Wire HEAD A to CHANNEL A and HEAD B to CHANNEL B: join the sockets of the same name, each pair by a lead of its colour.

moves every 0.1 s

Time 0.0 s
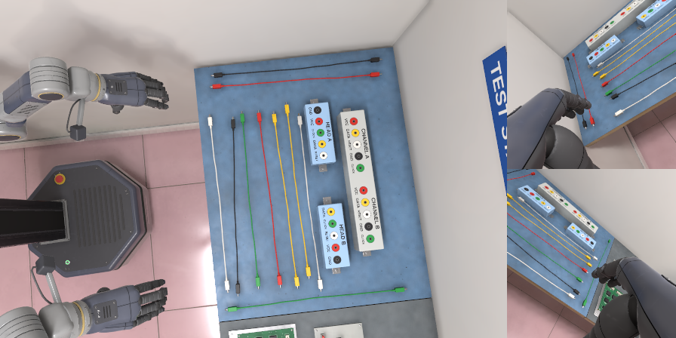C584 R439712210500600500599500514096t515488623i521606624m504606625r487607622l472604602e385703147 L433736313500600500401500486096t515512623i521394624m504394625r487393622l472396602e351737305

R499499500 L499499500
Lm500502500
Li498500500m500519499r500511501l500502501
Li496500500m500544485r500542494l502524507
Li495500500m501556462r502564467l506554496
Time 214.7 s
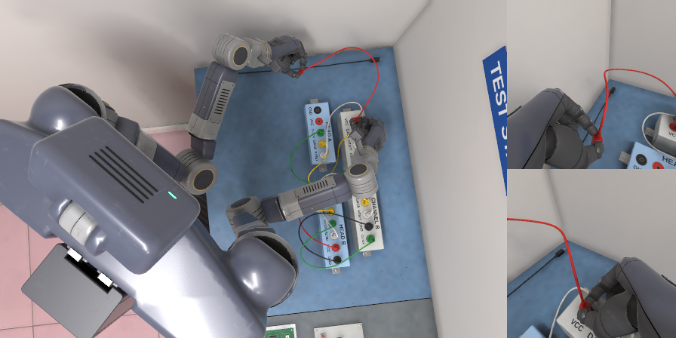C584 R575778313469576557590504544000t518536624i516556626m507545563r490543556l478542551e497759246 L531755343544584468439502421001t515465624i516441625m507456564r490457557l479459552e465746275

hold
hold
hold
hold
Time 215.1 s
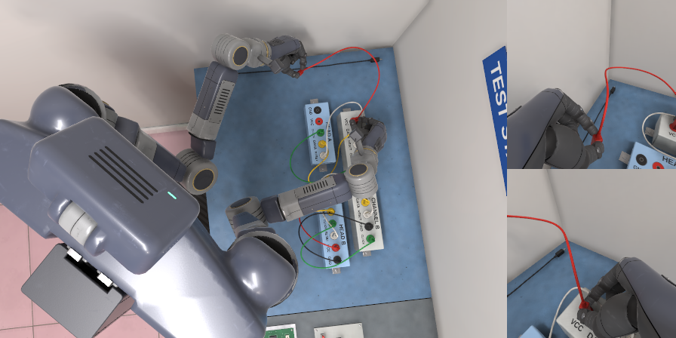C584 R575778313469576557590504544000t518536624i516556626m507545563r490543556l478542551e497759246 L531755343544584468439502421001t515465624i516441625m507456564r490457557l479459552e465746275

R497511500
Rt502537481i508462478
R498509499t501530486i506469484m500500501r500499501l501499501 L503495496500503498500
R498507499t498512495i502488494m500500502r500499502l501498503 L507489490499506497500
R498504498t497495500i499506499m500497508r500497506l501497506 L512489484498507496500
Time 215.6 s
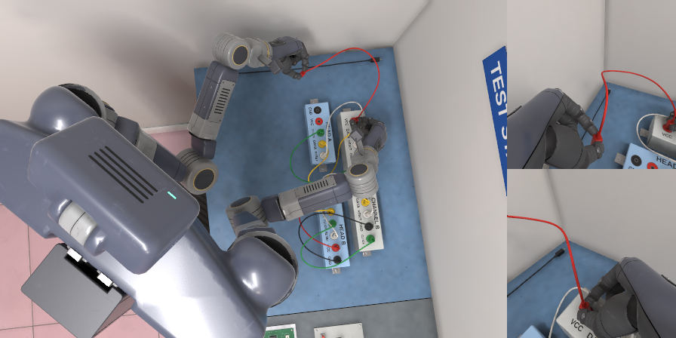C584 R575778313469577556590504544000t518536624i516557626m507545564r490542557l478541552e497759247 L533752341544583466435503424001t515465624i516441625m507456564r490457557l479459552e466746275

R499500496499499501500t497492500i499510499m500499509r500498508l501498507 L515492478498508496500
R500491494501498499500t496490500i499510499l500499505 L517497474499508496500
R501481493502497498500t496491500i499507500m499501504r500500504 L517502473499508495500e496499491
R501473490503496496500i500502501r500500502l500500501 L515510475498508496500t500496499i501505498m499500501r500500501l500500501
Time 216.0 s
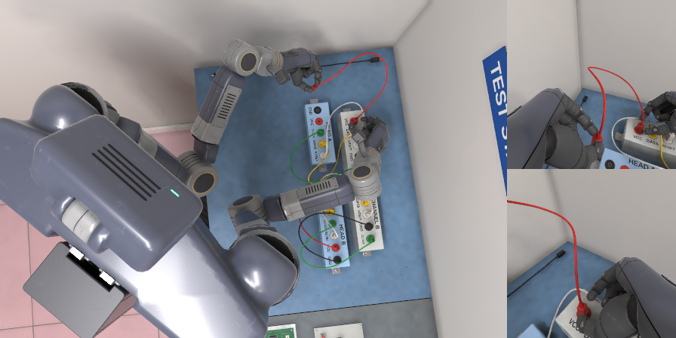C584 R575774312468577556588503547013t515527624i515567625m507544573r490540565l478539559e498759248 L541751330545579459427506432001t515465624i516441625m507456564r490457557l479459552e465745272

R501466488505494495500t498497500i500499501 L514515478498508496500
R500462485506493495500t500501500m500500501 L511521482498508496500
R498460482507492495500t501503501e511495515 L509525486498508496500
R492463478507492495500t501503500e510497509 L507528489497508496500
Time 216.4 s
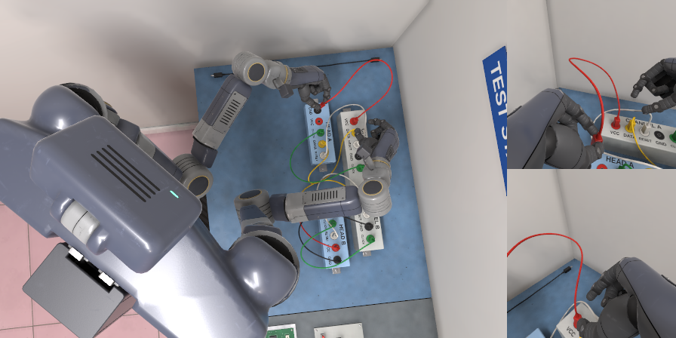C584 R576758305468574559583492555014t514526624i515566626m506544574r490540566l479539559e502757252 L547760321543575450419508442002t515465624i516442624m506456565r490457558l478459553e461748272

R487468474506493495500t501502500e507500500 L505529492497508496500
R482484471506493495500e498506483 L503530495498508496500
R477500472507492496500 L502530496498507496500
R481511480507492496500 L500526498498506497500
